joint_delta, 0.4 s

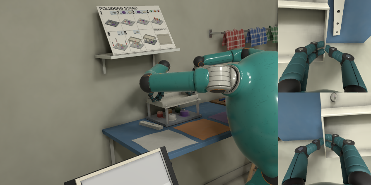R joints 108 51 -80 90 76 -75 -25, 618 -102 141, 37 1 -93, -1 100 1, 0, tips 0 -7 143, 12 7 143, -12 6 145. L joints 92 54 -57 92 -117 89 145, 628 184 150, 39 8 -92, -2 100 8, 0, tips 0 7 144, 12 -7 145, -12 -6 145. Torso joints 426. Base. Camera -725 1092 558, 84 -50 -21, -52 -85 -7

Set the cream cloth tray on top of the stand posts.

R497498498499499501500504t500496500i500504500m500504500 L497498498498500499500504t500504500i500496500m500496500 B500500500
